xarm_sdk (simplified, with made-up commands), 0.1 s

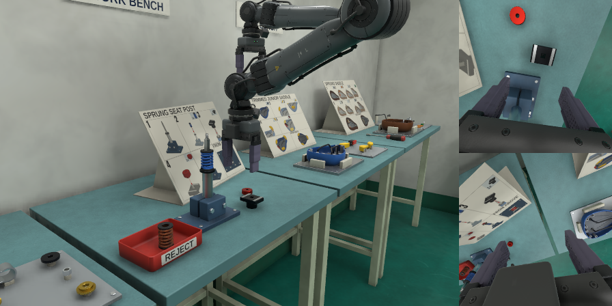R 571 -40 378, 0 0 -100, 0 -100 0, 94. L 284 247 133, -1 0 -100, -98 -20 1, 80. Base. Camera -397 822 376, 76 -60 -23, -62 -79 0
right.set_servo_cartesian([570.8, -39.9, 377.6, 180.0, 0.0, 0.0])
right.set_gripper_position(850)
left.set_servo_cartesian([283.6, 247.4, 133.3, 179.7, 0.1, -78.2])
left.set_gripper_position(727)
base.move(0.0, 0.0, 0.0)

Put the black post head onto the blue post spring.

right.set_servo_cartesian([570.9, -39.8, 377.6, 180.0, 0.0, 0.0])
left.set_servo_cartesian([281.1, 220.1, 92.3, 179.9, 0.0, -78.3])
